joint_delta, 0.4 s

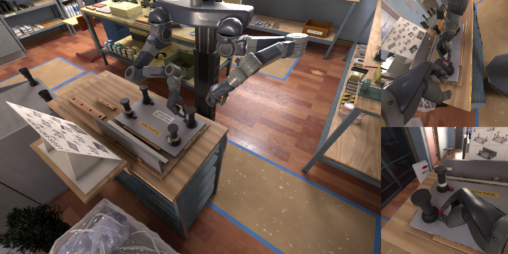R joints 17 50 -88 113 10 -76 111, 412 119 933, 8 64 -77, 99 -13 0, 3, tips 15 34 124, 16 58 125, 7 45 63, -10 43 56, -22 42 51. L joints 95 97 -83 115 125 -67 -47, 348 274 1021, 0 0 -100, -45 89 0, 30, tips 15 -24 124, 24 -69 126, 6 -69 125, -10 -40 66, -21 -39 59. Torso joints 560. Base. Camera 985 506 1605, -57 -35 -75, -48 88 -4

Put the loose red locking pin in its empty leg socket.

R492498502494495501503497t501507498i501493498m500500500r500500500l500500500 Lt500501500i500500500m500500500r500500500l500500500
